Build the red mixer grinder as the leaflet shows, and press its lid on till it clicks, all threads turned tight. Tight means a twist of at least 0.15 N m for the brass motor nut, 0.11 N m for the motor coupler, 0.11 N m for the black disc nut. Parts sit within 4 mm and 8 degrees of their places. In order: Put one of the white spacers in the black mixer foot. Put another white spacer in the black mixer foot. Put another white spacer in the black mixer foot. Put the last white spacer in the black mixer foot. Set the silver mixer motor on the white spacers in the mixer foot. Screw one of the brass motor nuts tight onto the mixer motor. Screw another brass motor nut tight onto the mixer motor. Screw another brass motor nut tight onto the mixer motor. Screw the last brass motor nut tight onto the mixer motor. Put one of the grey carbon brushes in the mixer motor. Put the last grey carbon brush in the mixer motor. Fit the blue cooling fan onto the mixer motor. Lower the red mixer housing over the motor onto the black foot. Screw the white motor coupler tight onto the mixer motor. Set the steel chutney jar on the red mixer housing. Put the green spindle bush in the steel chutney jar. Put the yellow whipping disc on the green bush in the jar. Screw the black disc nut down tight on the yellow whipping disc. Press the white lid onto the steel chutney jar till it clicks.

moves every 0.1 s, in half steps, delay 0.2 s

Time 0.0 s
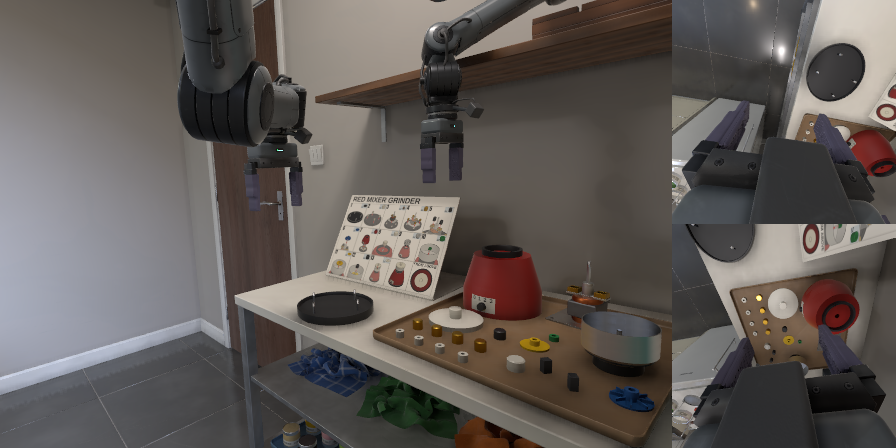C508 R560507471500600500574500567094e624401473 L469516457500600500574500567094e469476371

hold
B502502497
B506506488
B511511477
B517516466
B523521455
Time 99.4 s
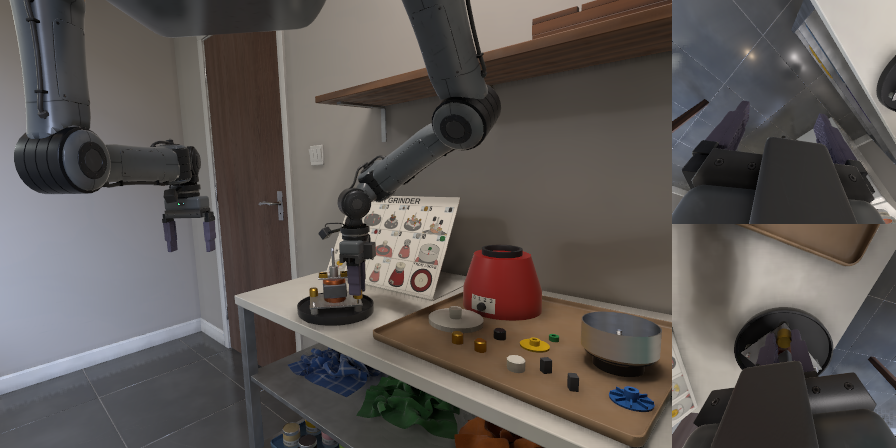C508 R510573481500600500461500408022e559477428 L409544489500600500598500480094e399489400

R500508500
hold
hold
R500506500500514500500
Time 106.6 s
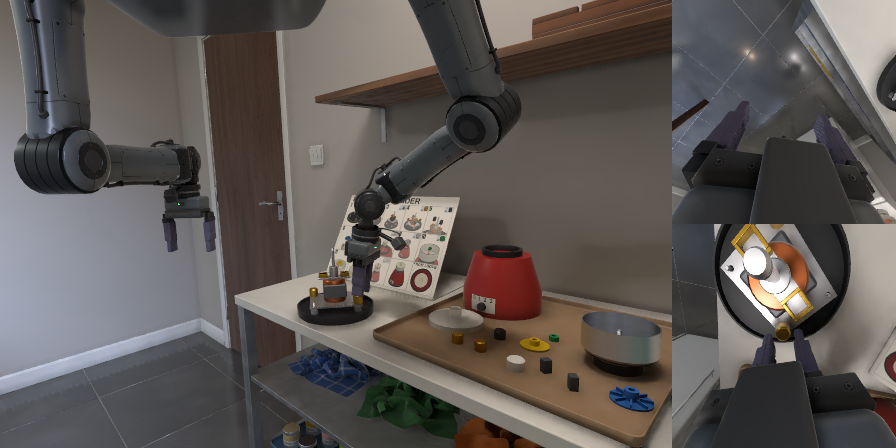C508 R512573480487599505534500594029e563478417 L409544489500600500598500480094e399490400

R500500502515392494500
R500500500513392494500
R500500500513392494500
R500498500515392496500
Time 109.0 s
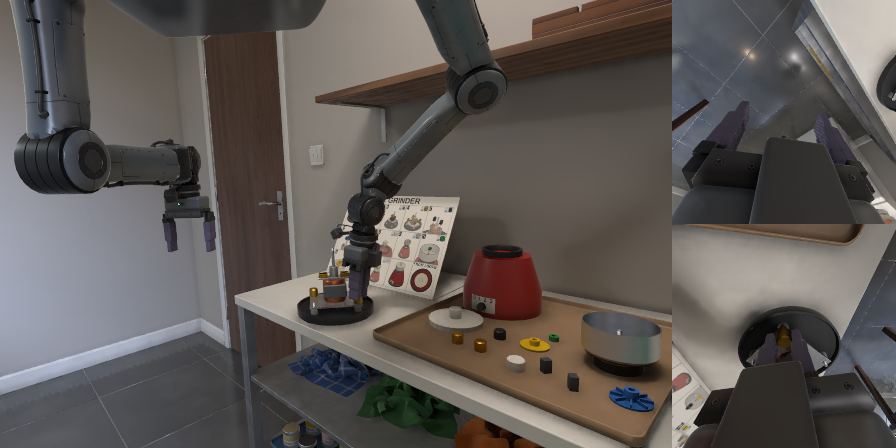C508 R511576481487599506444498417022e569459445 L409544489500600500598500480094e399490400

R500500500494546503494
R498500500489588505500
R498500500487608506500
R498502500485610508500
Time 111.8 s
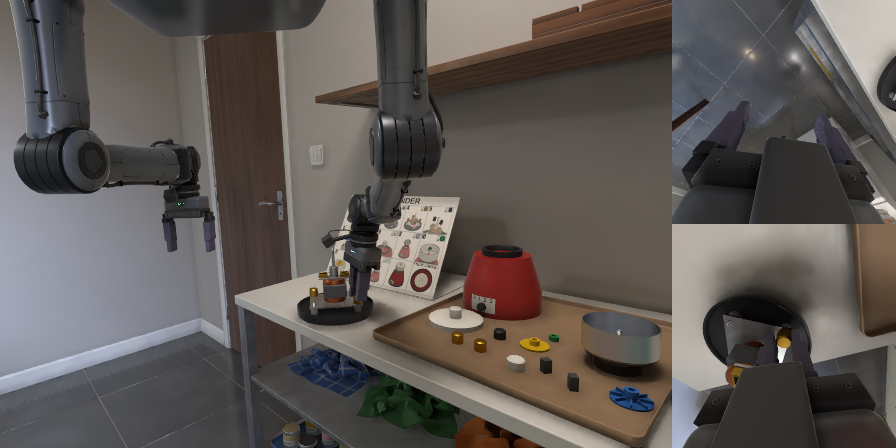C508 R510576481487599505533509406022e526490395 L409544489500600500598500480094e399490400

R500500500485610506500
R500500500485610506500e453494506
R500500500485610506500e465494508
R500500500487602506510e483496506
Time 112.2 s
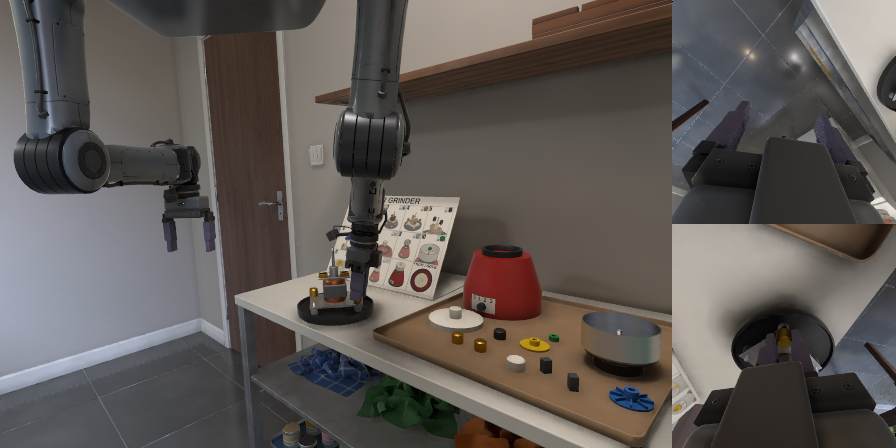C508 R510576481487599506452499413022e513489394 L409544490500600500598500480094e399490400

R500500500491564505507
hold
hold
hold
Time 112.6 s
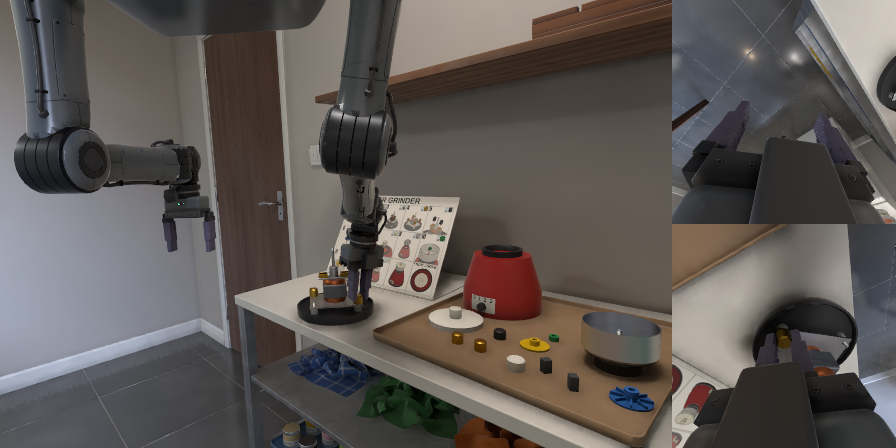C508 R510576481488599506411492456022e508488394 L409544490500600500598500480094e399489400

hold
hold
hold
R500490500
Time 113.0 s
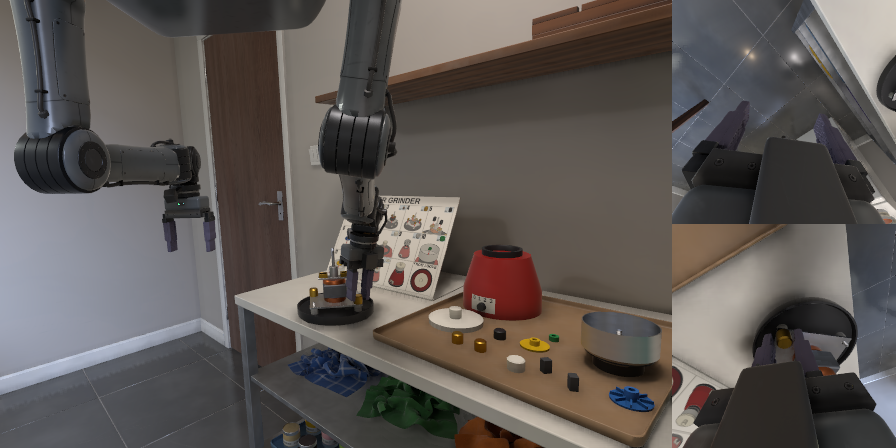C508 R510576481487599506411491455029e508488395 L409544489500600500598500480094e399489400

R502482500500498500500
R508484497500490500500
R511492495502474498500
R508498497508440497500e534506490
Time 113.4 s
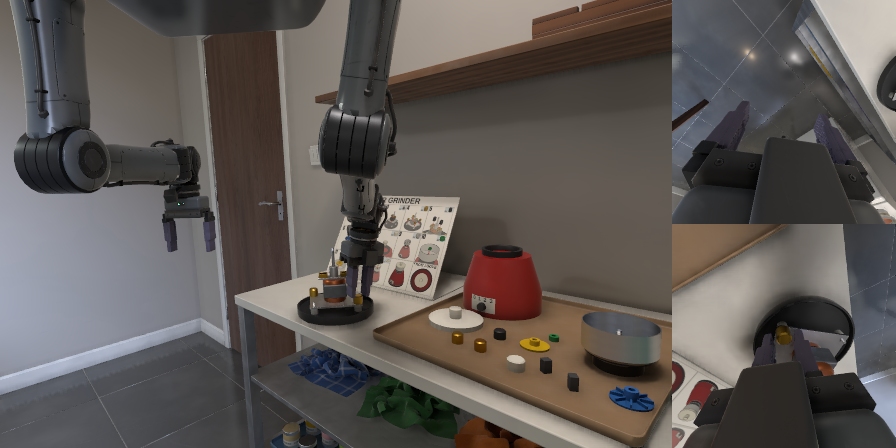C508 R511574481487599506412491454029e508488394 L409544489500600500598500480094e399489400

R502500498513408496500
R502500500513394494500
R498500502515392494500
R498500502515390496500
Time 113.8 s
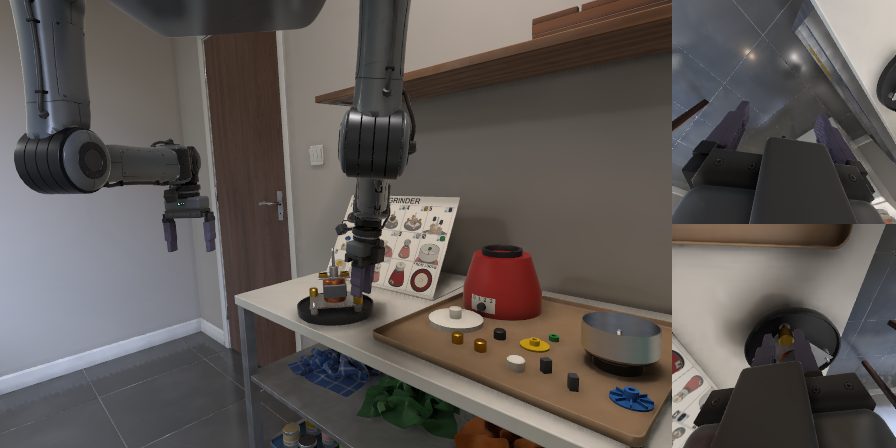C508 R512573480488599505456499410029e517489392 L409544489500600500598500480094e399489400

R500500498513392496500e553502513
R500500500513392496500
R502500500513392496500
R500500502515394496500
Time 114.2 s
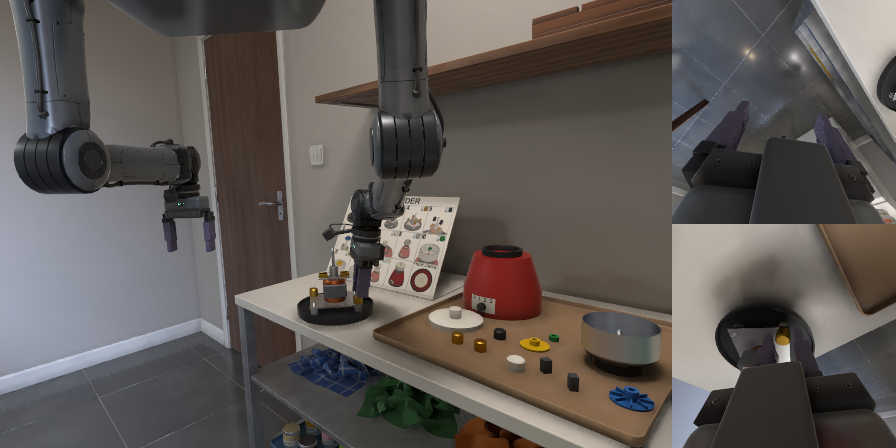C508 R512573480487599505527509404029e526490393 L409544489500600500598500480094e399490400

R500500500515394494500e569490531
R500500500513392494500
R502500500513392496500
R500500500513392496500
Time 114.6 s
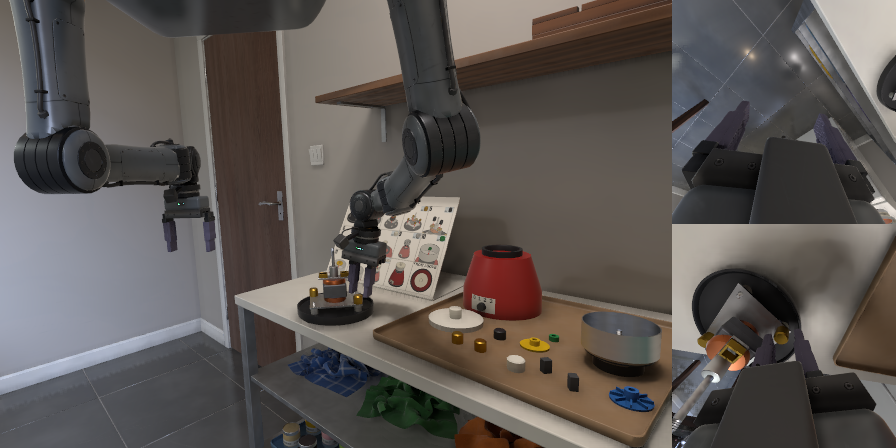C508 R512573480488599506589513457029e540488399 L409544489500600500598500480094e399489400

R500500500513392496500
R500500500513392496500
R500500500515392494500
R500500500515394494500
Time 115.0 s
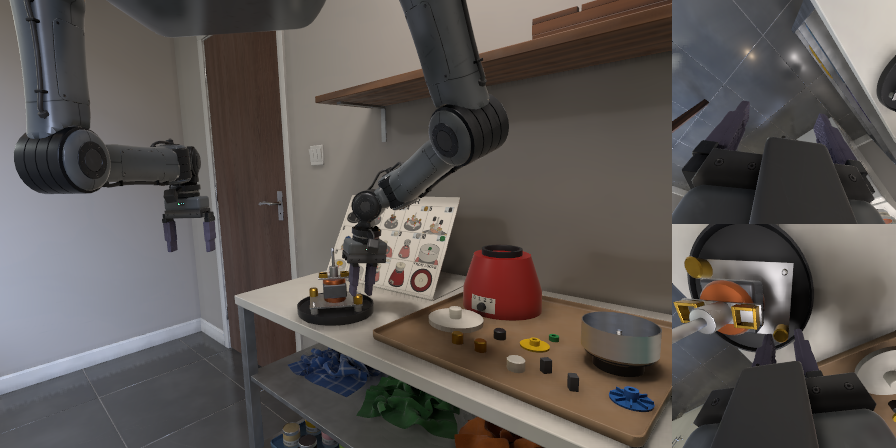C508 R512573480487599505592510538029e553484408 L409544489500600500598500480094e399489400

R500500500513394494500
R500498502513392496500
R498500500513392496500
R500500500515392494500
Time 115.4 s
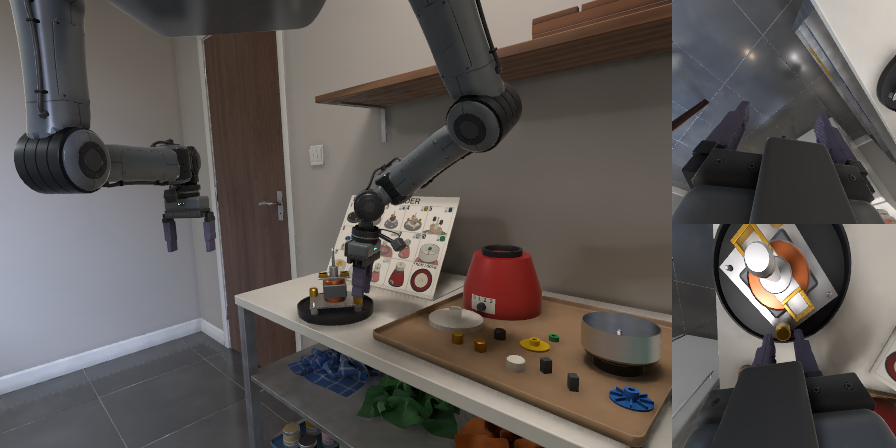C508 R512573480488599505535499594029e563478417 L409544489500600500598500480094e399489400

R500500500515392494500
R500498500513392494500
R500498500513390494500
R498500500513392496500
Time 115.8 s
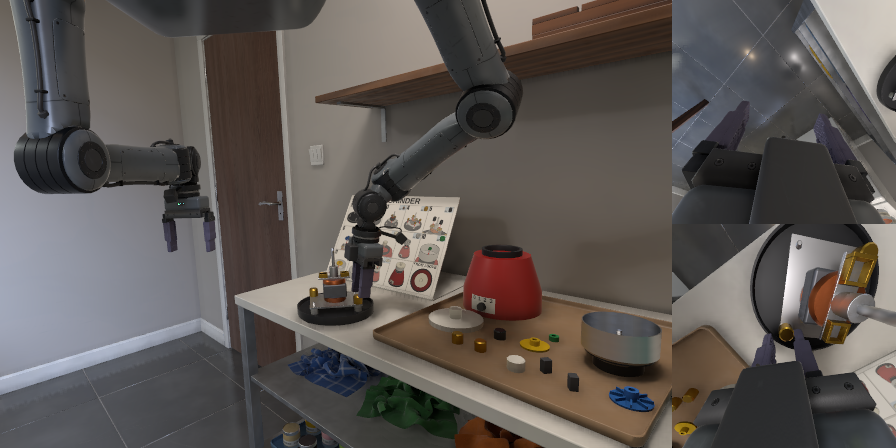C508 R512573480488599506454489588029e568472425 L409544489500600500598500480094e399489400

R500500500515392496500
R500500502515392494500
R500500500515392494500
R498500500513392494500
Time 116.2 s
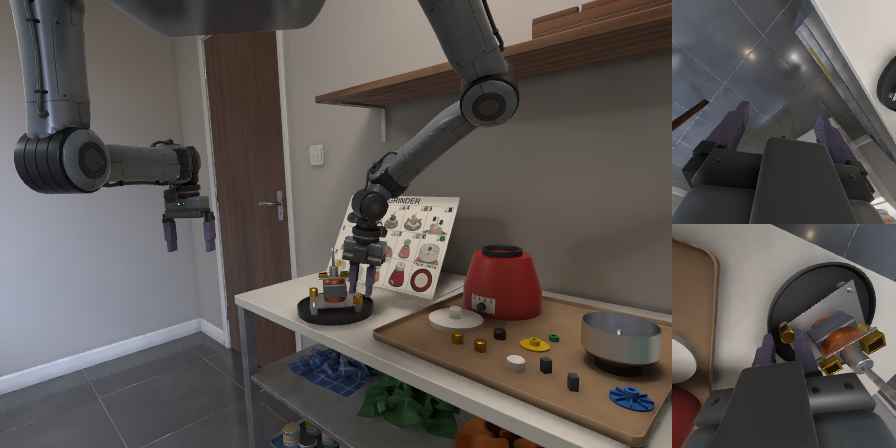C508 R512573480487599506404486524029e571467433 L409544489500600500598500480094e399489400

R500500500513390494500
R494500503513390496500
R489500505513400496500
R494500503508438497500
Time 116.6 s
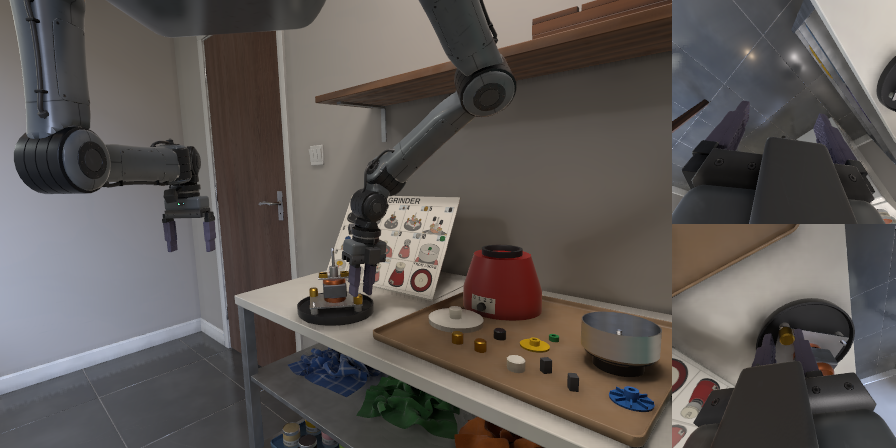C508 R512573480487599505424493435029e571460443 L409544489500600500598500480094e399489400

hold
R500500500500498500500
R498498500500500500500
hold
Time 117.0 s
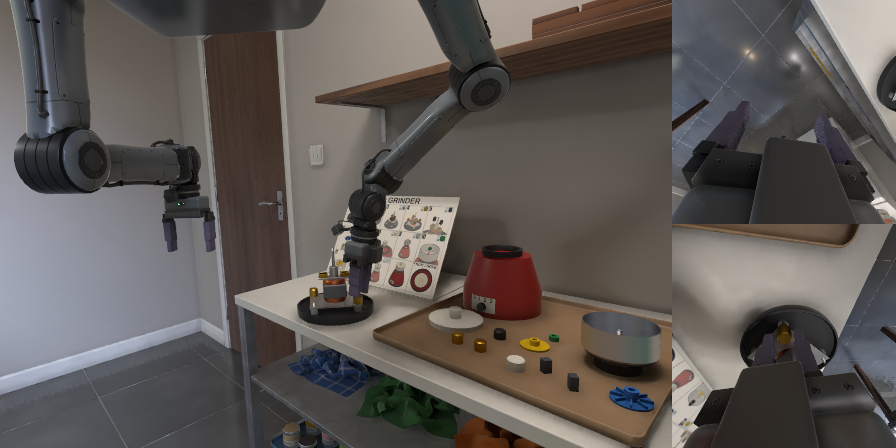C508 R511573481487599505444497417029e571458446 L409544489500600500598500480094e399489400

R500502500
R500512502
R496520501500500500488
R496514499
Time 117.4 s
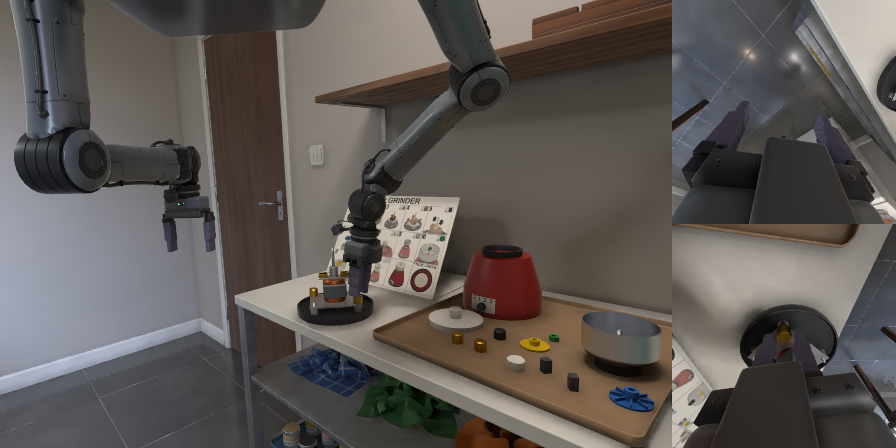C508 R511574481487599505444497417029e571458446 L409544489500600500598500480094e399489400

hold
hold
R500500498500508500500
R500500498494546503500
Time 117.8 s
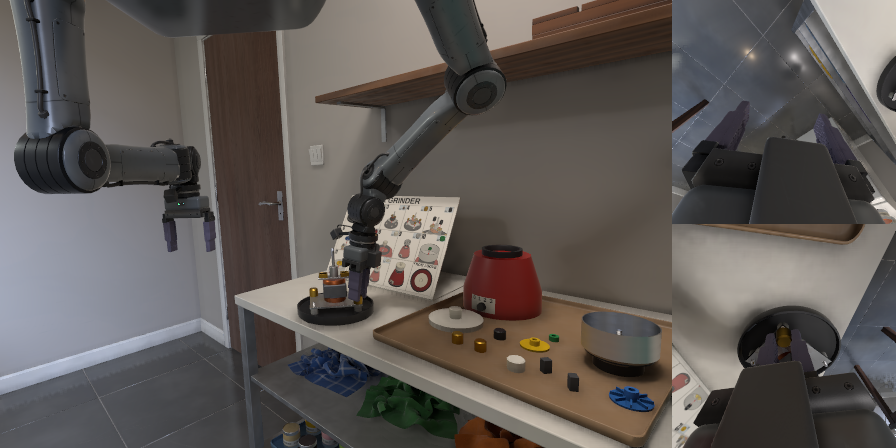C508 R510576481487599505444497417022e569459446 L409544490500600500598500480094e399489400

R500500498489586505494
R500502498485604506500
R500502498485606508500
R500502498485606508500
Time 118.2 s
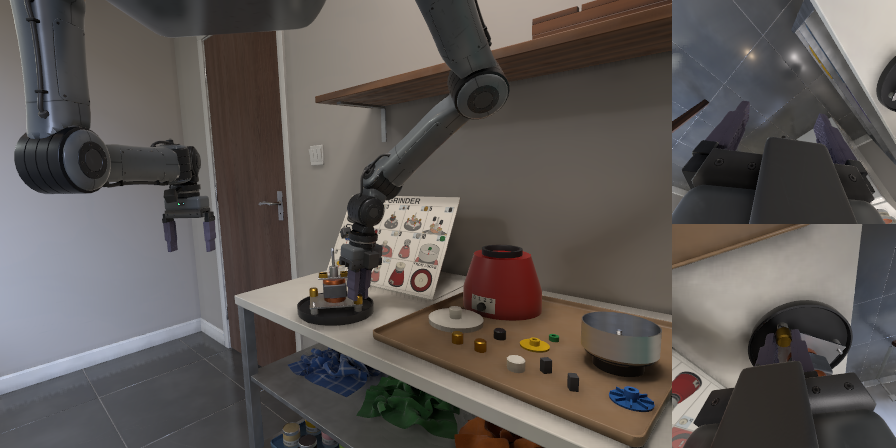C508 R510576481488599506414493449022e569462442 L409544490500600500598500480094e399489400

R498502498485606508500
R498502498485608508500
R498502498487608506500
R496502498487606506500
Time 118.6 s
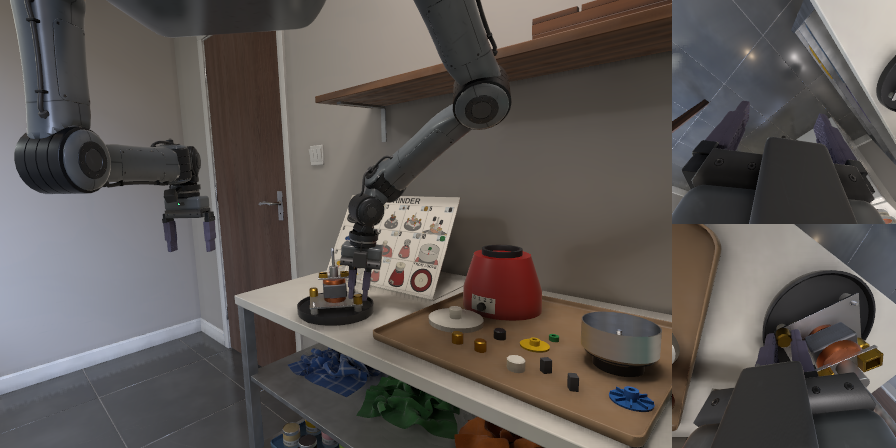C508 R511576481488599505405487528022e568467435 L409544490500600500598500480094e399489400

R496502498487606508500
R496502499485606508500
R496502499485606506500
R496502499485606506500
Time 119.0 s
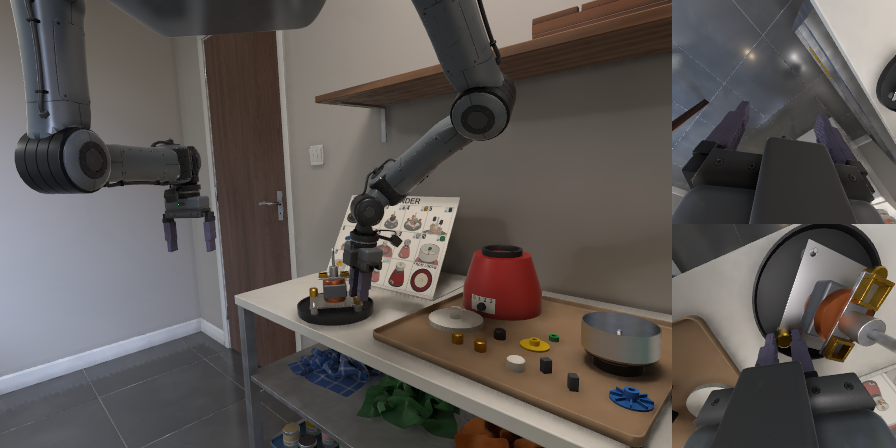C508 R511576481487599506456489589022e566473427 L409544490500600500598500480094e399489400

R496502499487608506500
R496502501487608506500
R496502501487606506500
R496502501487606508500
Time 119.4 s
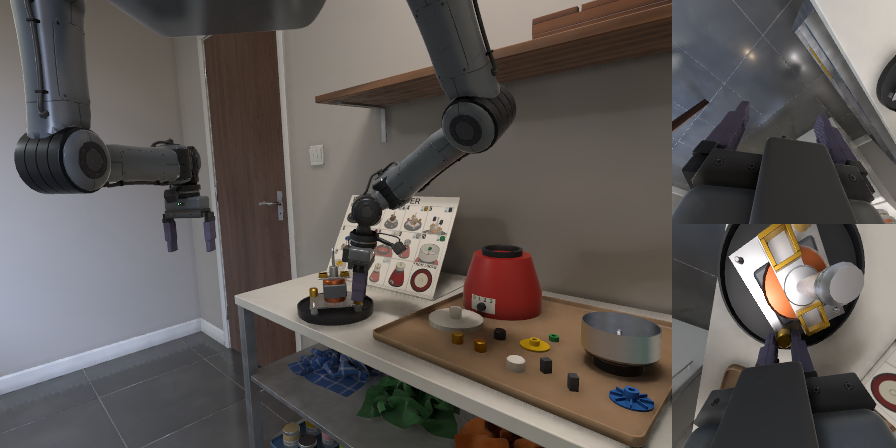C508 R511576481488599506535499594022e561479419 L409544489500600500598500480094e399489400

R496502503485608508500
R496502503485608508500
R498502504487608508500
R498504504487606508500
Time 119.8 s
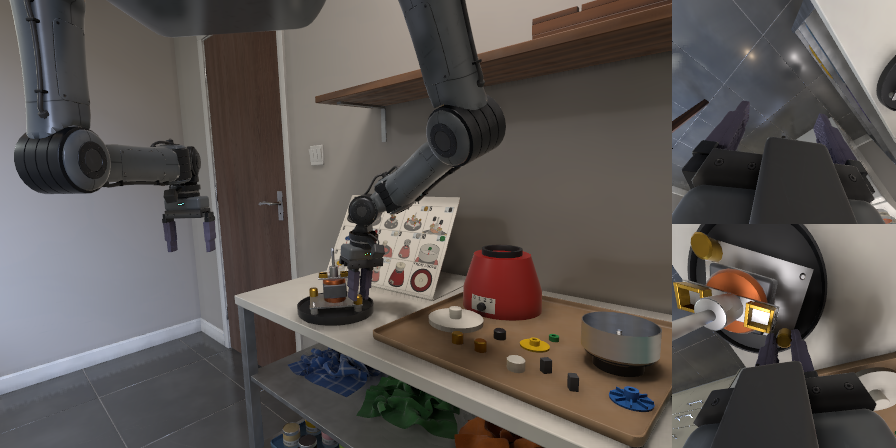C508 R511576481488599505592509538022e552484409 L409544489500600500598500480094e399489400

R498504504487606508500
R498504504487608508500
R499504504489608507500
R499504504487608506500
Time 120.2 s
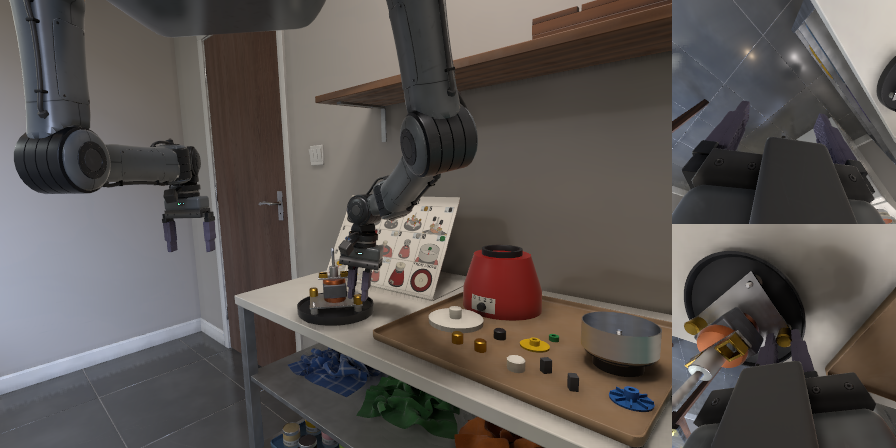C508 R510576481488599505590513459022e539488401 L409544489500600500598500480094e399489400

R500504502487606504500
R502508502487590490500
R500510500485576478500
R498510500490582483500
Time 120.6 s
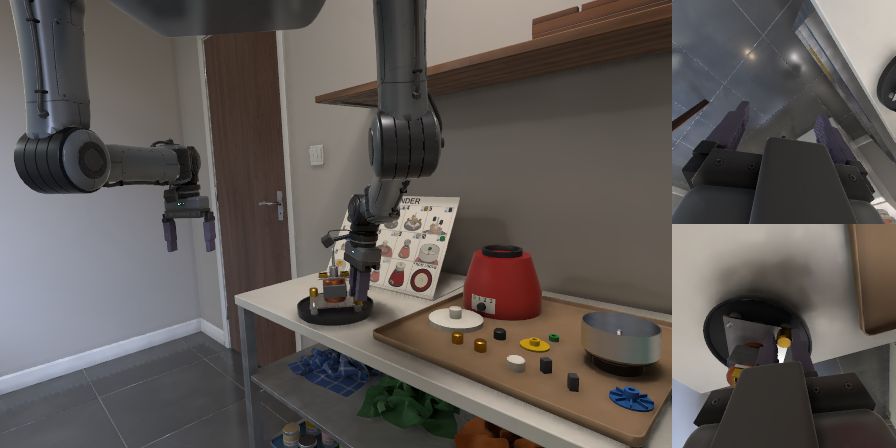C508 R511576481489599504533508406022e525490395 L409544490500600500598500480094e399489400

R496512499497594494500
R494512501502604500500e462500501
R494508501502610500500e457498503
R496506501500612500504e451496508
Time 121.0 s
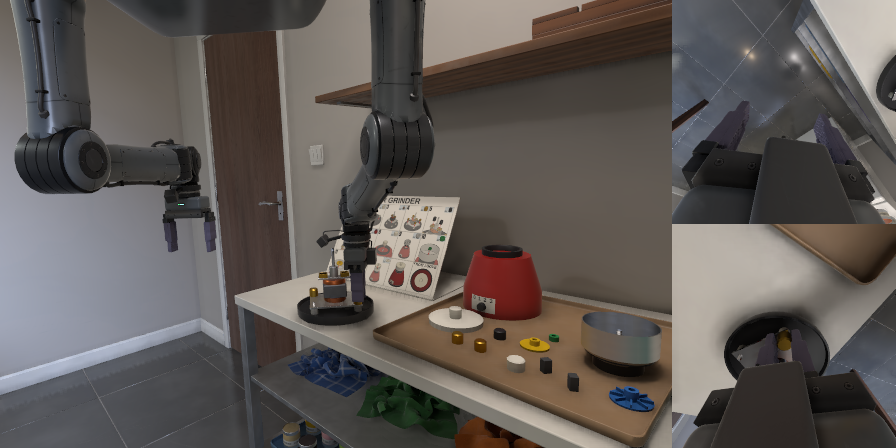C508 R511577481500600500469500405023e523490397 L409544489500600500598500480094e399489400

R498504502500606500500
R498504502500568500500
R498502502
hold
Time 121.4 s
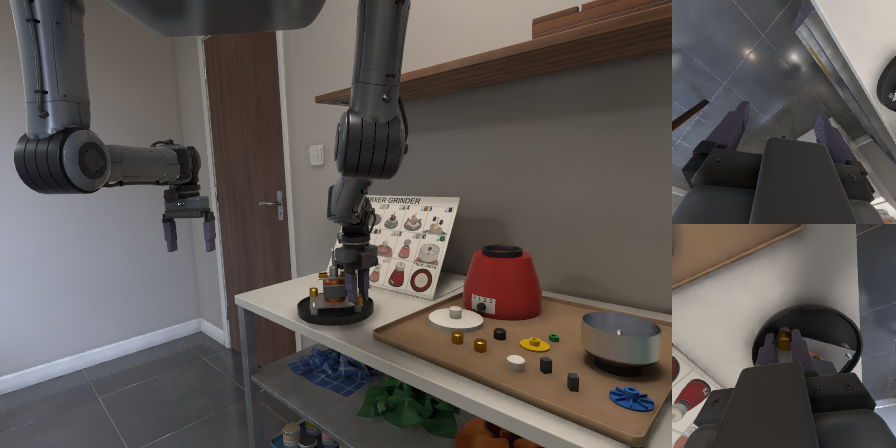C508 R511577481500600500411500453023e513489398 L409544490500600500598500480094e399490400

hold
R498502502500500500504
hold
hold
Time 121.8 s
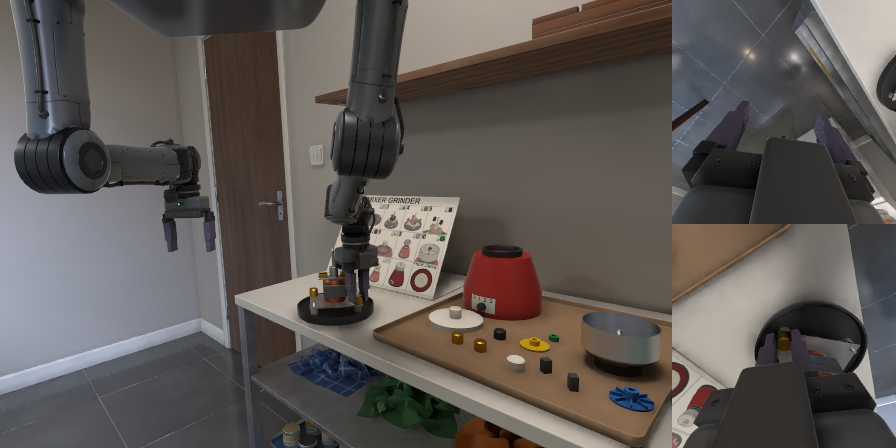C508 R511578481500600500409500458022e512489399 L409544490500600500598500480094e399489400

R498502502500500500510
R498502502500500500509
hold
hold
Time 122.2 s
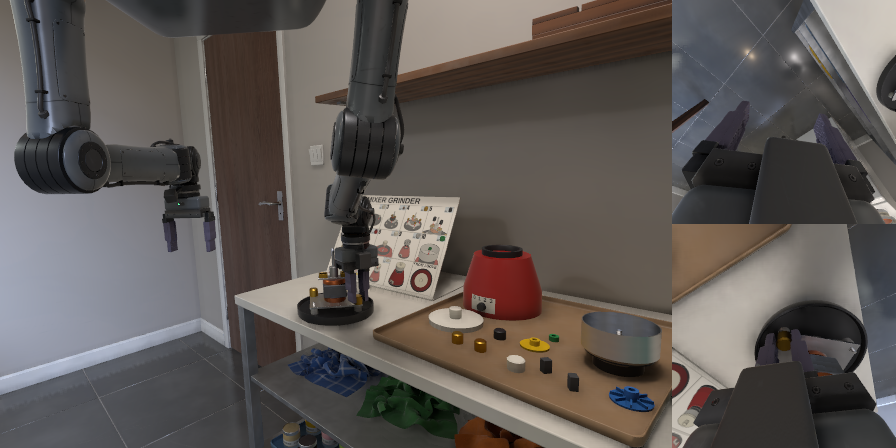C508 R511578481500600500409500458022e512489399 L409544490500600500598500480094e399489400

hold
hold
hold
hold
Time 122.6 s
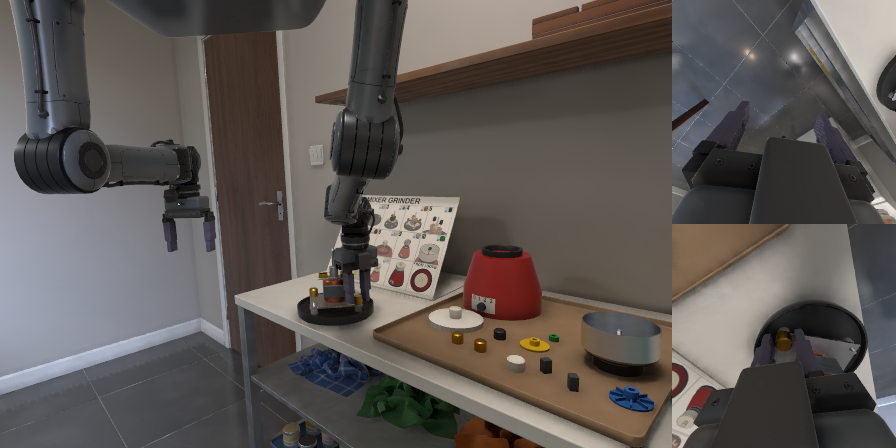C508 R510578481500600500409500458031e511489399 L409544489500600500598500480094e399490400

R500480500
R504460497500494500510
R523460481500468500500
R541470465500438500500
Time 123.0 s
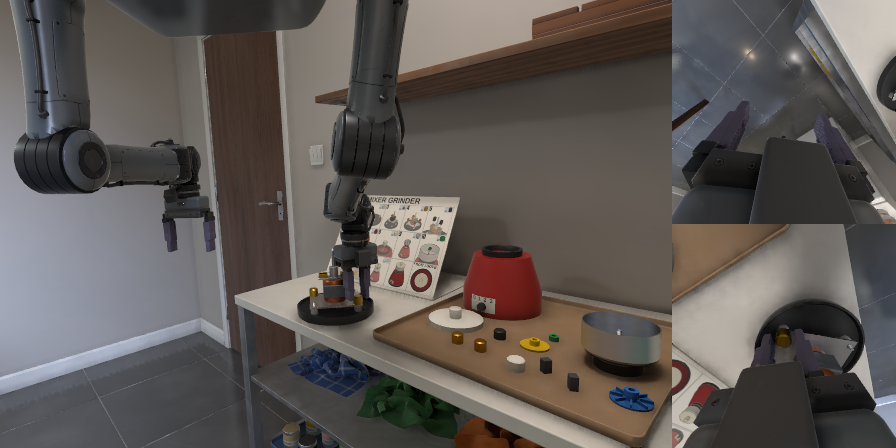C508 R510575481500600500410500457031e512489399 L409544490500600500598500480094e399489400

R552482452500418500500
R557492449500410500500
R557498447500408500500
R557500447500408500500e523490446
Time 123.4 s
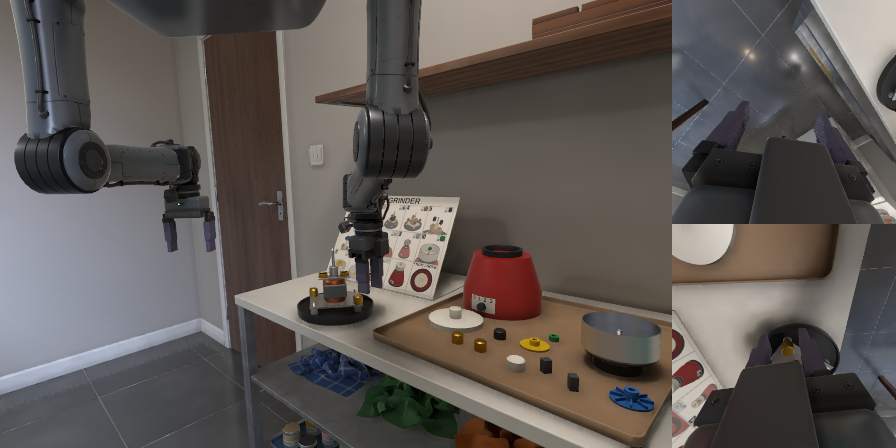C508 R520569473500600500441500419041e520489388 L409544489500600500598500480094e399489400

R559502447500408500500e522490452
R559504447500406502500e519490460
R559506447500406502500e520490466
R559508447500408500500e530488470
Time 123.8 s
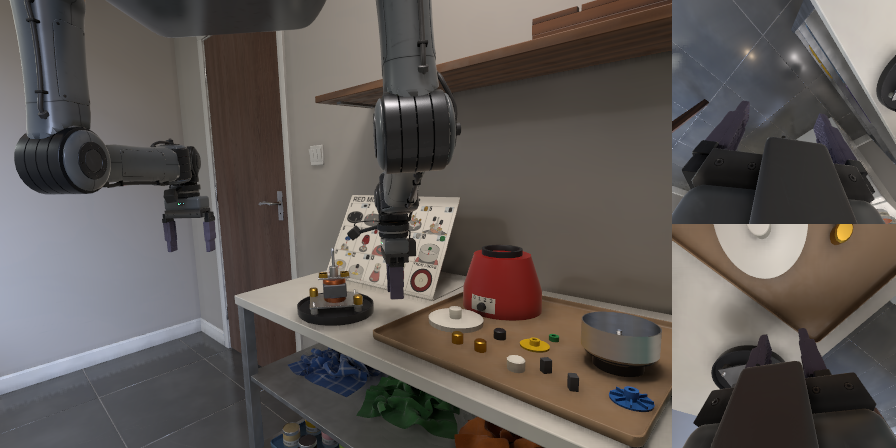C508 R532569461500600500508500400041e525487376 L409544489500600500598500480094e399490400

R557512447500408500500
R557514447498406500500
R557516447498406500500
R557518449500412500500
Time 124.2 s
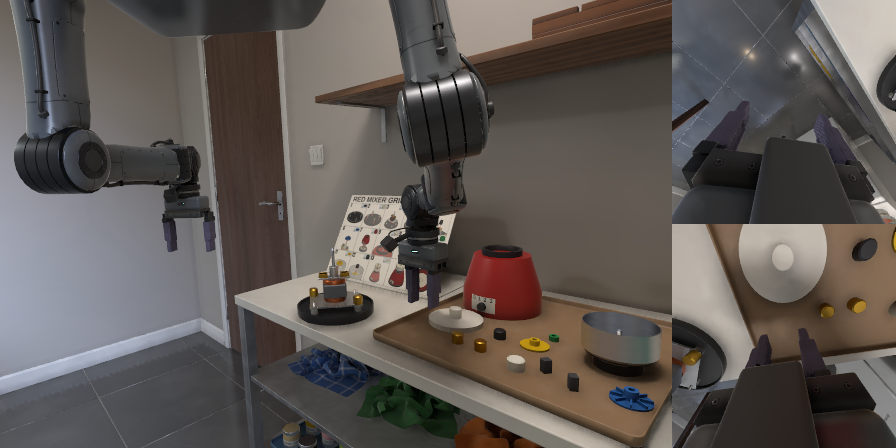C508 R546571449500600500571500430041e532484369 L409544489500600500598500480094e399489400

R546524457500428500500
R532528470500448502500
R516518486500472502500
hold
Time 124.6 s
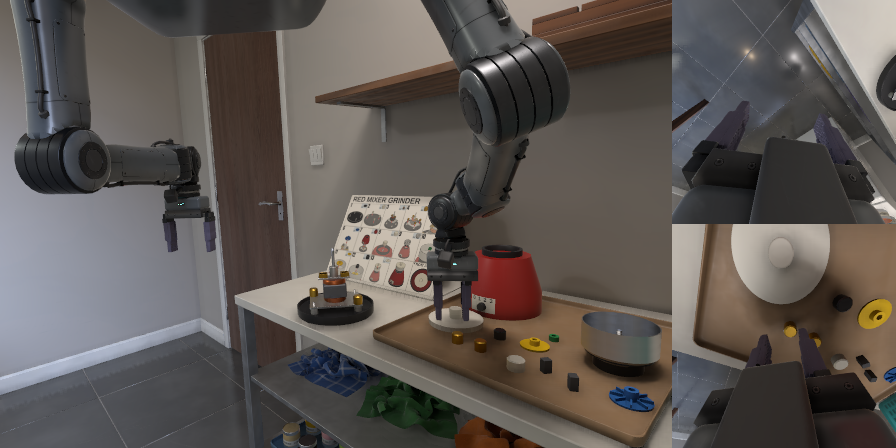C508 R557576439500600500599500487041e553477365 L409544489500600500598500480094e399489400

hold
hold
R500526500500502498496
R500548500500500498476
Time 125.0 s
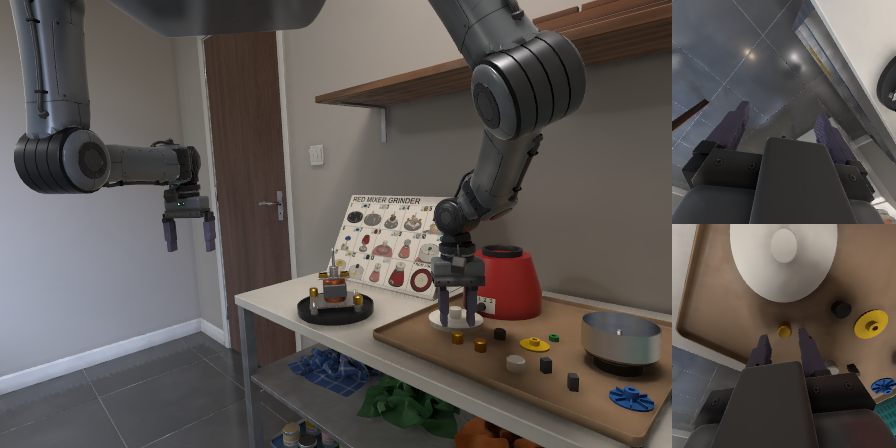C508 R558577438500600500600500491041e555477365 L409544489500600500598500480094e399489400

R498534500500500500500
R500510502
hold
hold
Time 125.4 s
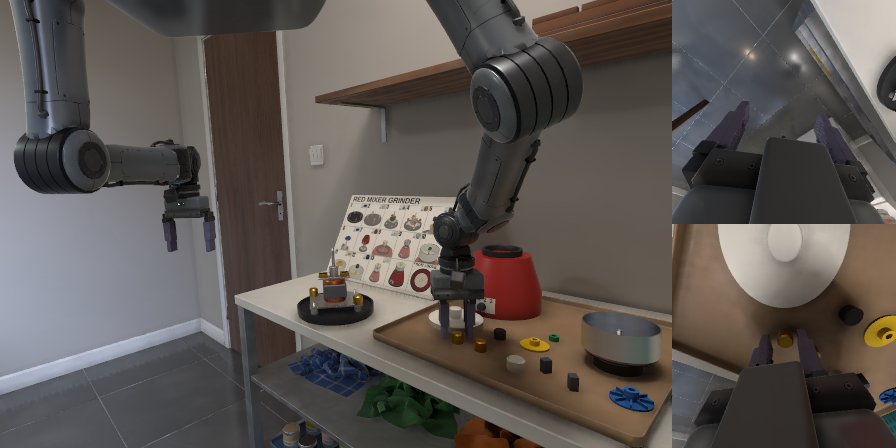C508 R558584438500600500600500491030e555478367 L409544490500600500598500480094e399489400

hold
R500500500500500500494
hold
hold
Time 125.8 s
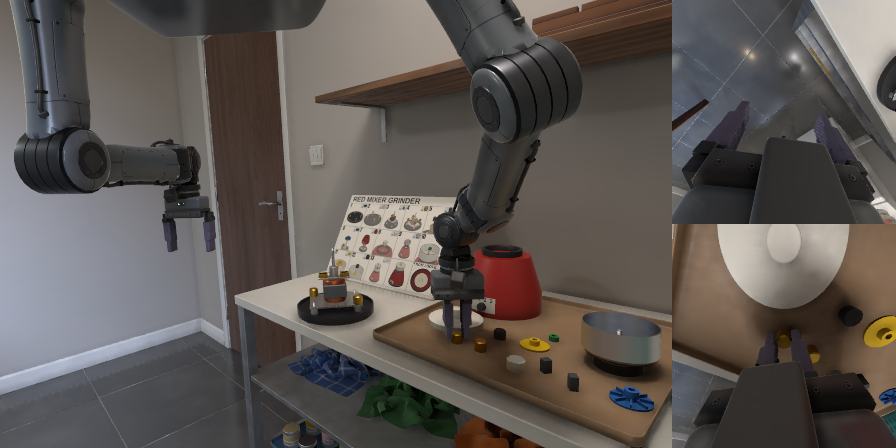C508 R558584438500600500600500491022e555478367 L409544489500600500598500480094e399489400

R500488500
R496474501500494500500
R474462513500462500500
R452458528500428500500
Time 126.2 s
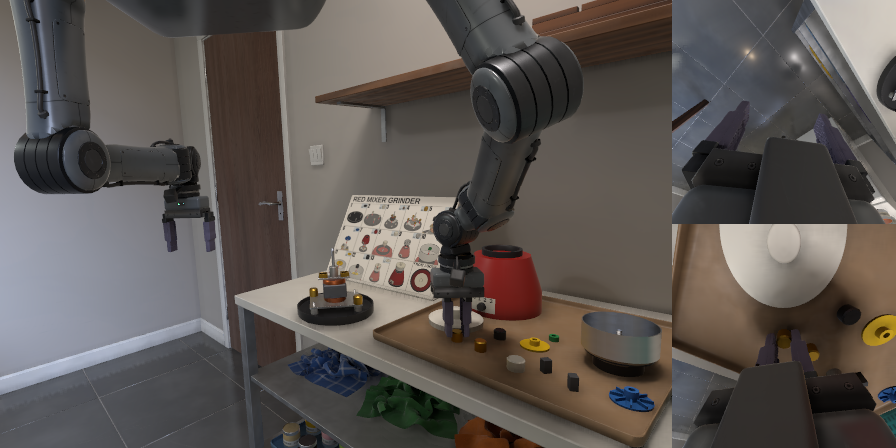C508 R558582438500600500600500491022e555478367 L409544489500600500598500480094e399489400

R439462537500408500500
R432470540500400500500
R429474537498398500500
R428476539498396502500
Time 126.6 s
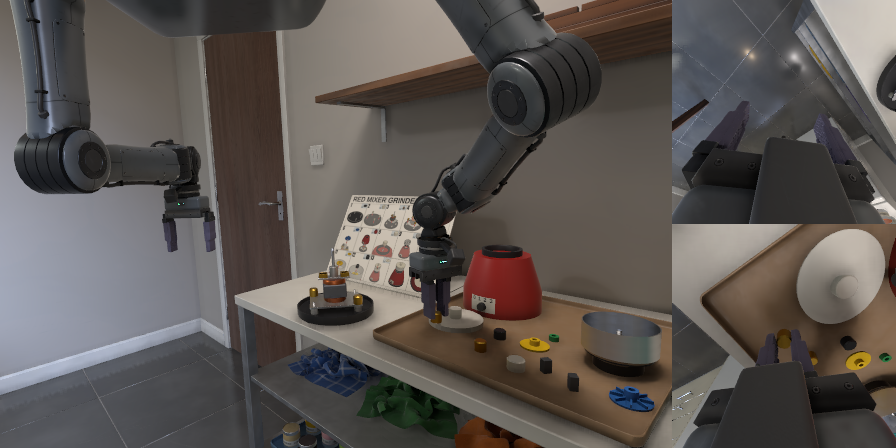C508 R547574444501600500589499546022e562476370 L409544490500600500598500480094e399489400

R430478539500396502500
R432480540500396500500
R430480539500396500500
R428480539500398502500
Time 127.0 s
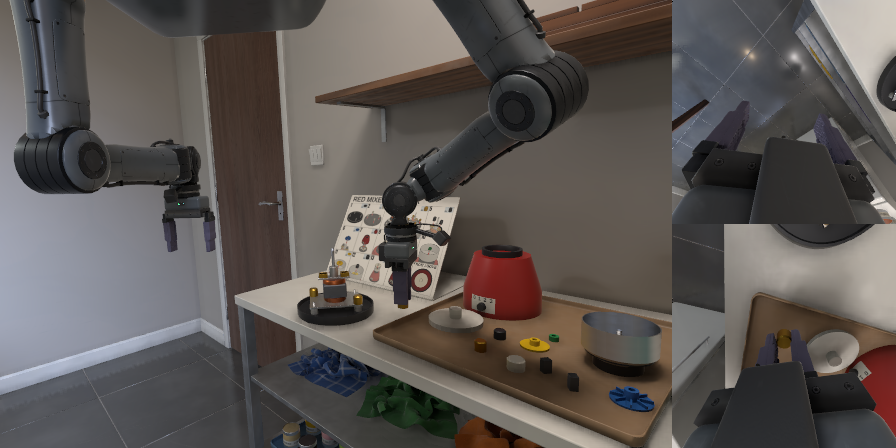C508 R531569453500600500529500596022e568476385 L409544490500600500598500480094e399489400

R428482539500398502500
R430484539500396500500
R430484539500396500500
R428484539500396500500e462504580
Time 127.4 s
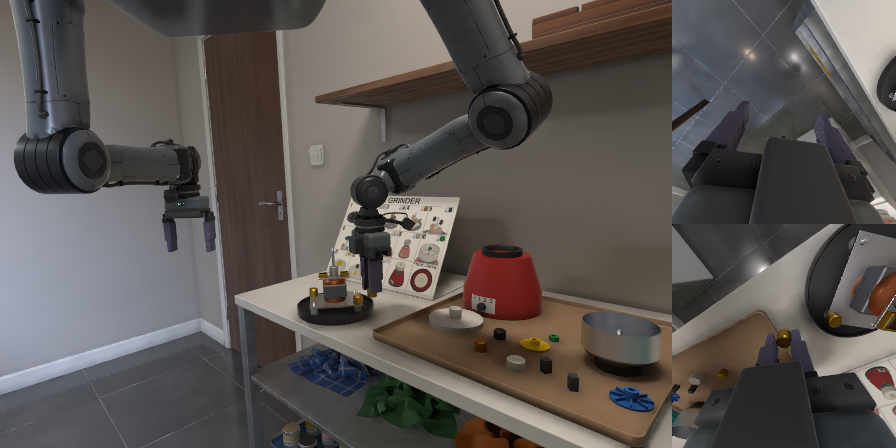C508 R514564463500600500443500582022e566478408 L409544489500600500598500480094e399489400

R431486537500396500500
R431490537498396500500
R430492539500396500500
R430494539500398500500
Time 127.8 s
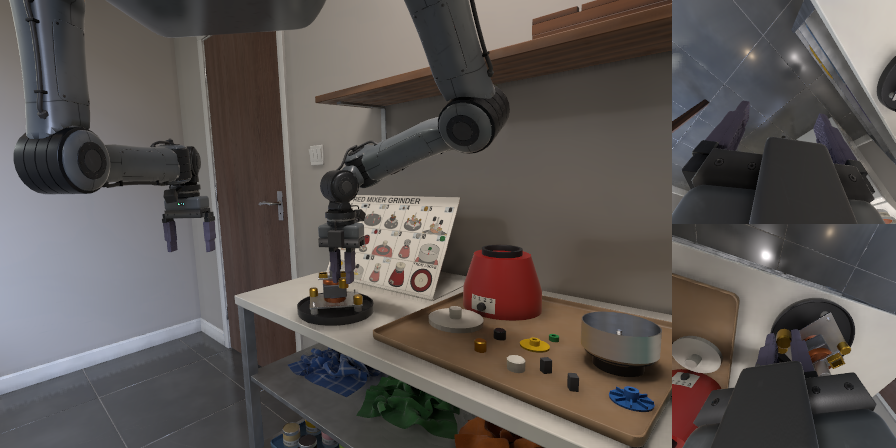C508 R499561471500600500401500516022e558478426 L409544489500600500598500480094e399490400

R437504534500406500500
R446516531500420502500
R467534518500452502500
R489546505
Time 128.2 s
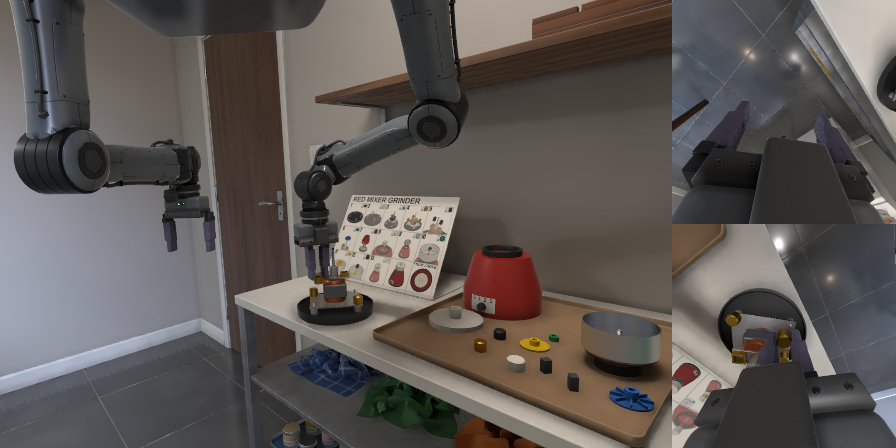C508 R486562478500600500411500454022e550475439 L409544490500600500598500480094e399490400

R500534498
hold
hold
hold
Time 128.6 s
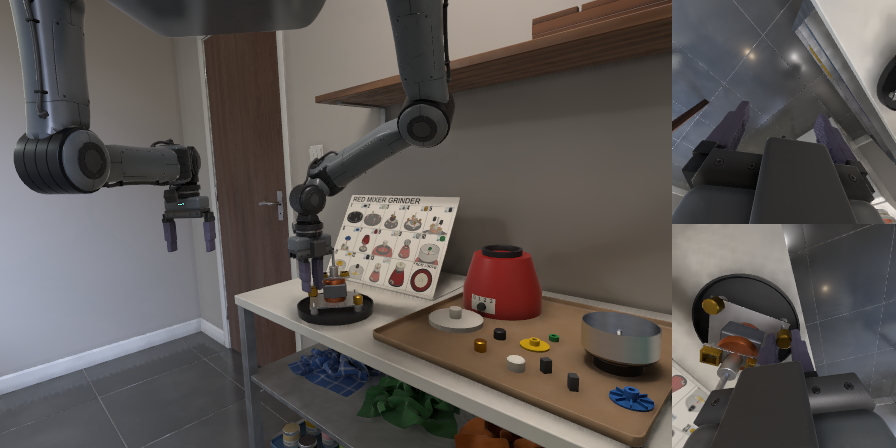C508 R483569480500600500418500442022e545474443 L409544489500600500598500480094e399490400

hold
hold
R502510500
R502520498
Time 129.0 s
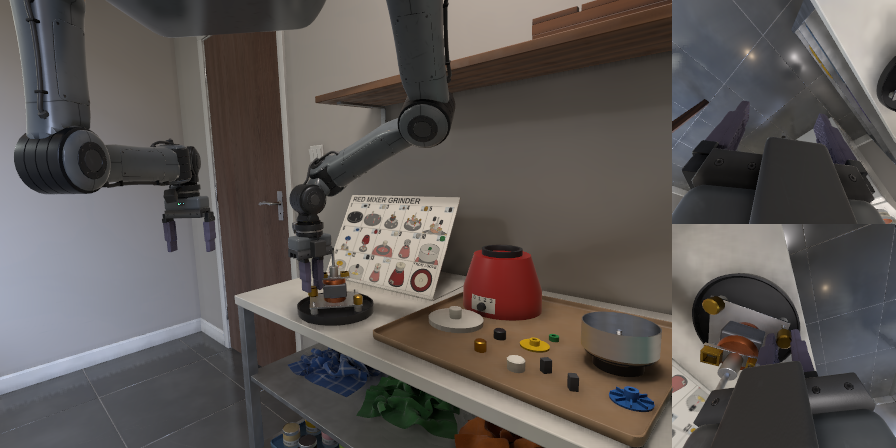C508 R483569480500600500418500443022e545474443 L409544489500600500598500480094e399490400

R500524498
R500524500
R500522500
R500516500
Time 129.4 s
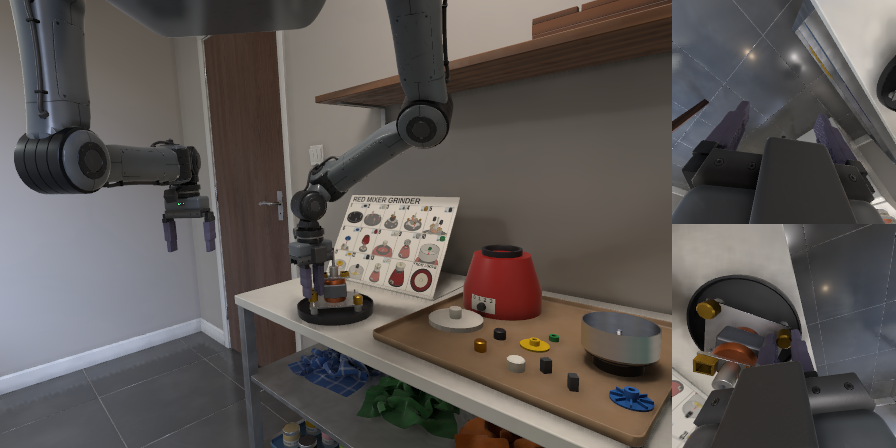C508 R484573479500600500418500443022e544475443 L409544489500600500598500480094e399490400

R498508500
hold
hold
R498506500500514500500
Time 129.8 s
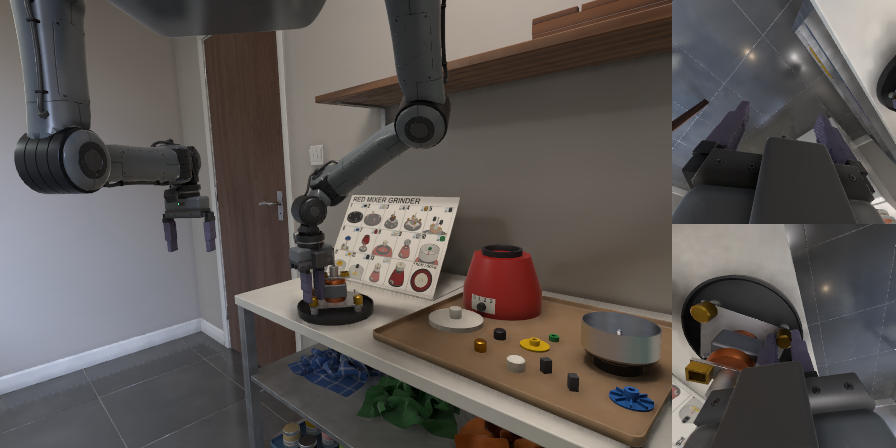C508 R484576479500600500418500443022e543475443 L409544489500600500598500480094e399489400

R498506500502528498500e494512483
R498506500510534487500
R500506500515544478500
R498506500516570484500
